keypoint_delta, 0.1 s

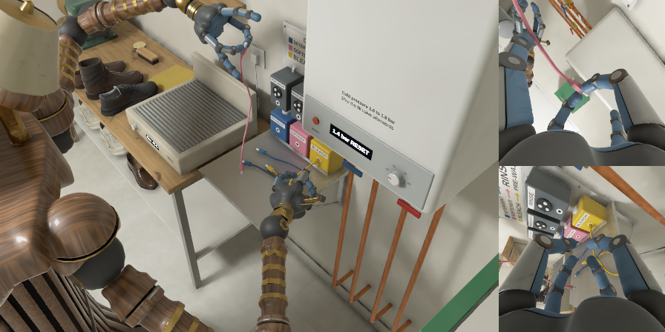R 124 1113 1056, 35 26 90, -39 92 -11, 36, tips 0 -28 179, 27 0 179, 0 28 179, -28 0 179. L -41 707 1217, 75 37 -54, 59 0 81, 7, tips 0 12 162, 115 0 177, -3 -15 162, -116 0 177. Base. Camera 2115, -3 70 71, 100 4 0

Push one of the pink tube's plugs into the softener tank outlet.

R500500500501496500498504499t500500500i500500500m500501500r500500500 L500500500495500494504500506t500477478m503533467r500500500 B500500500
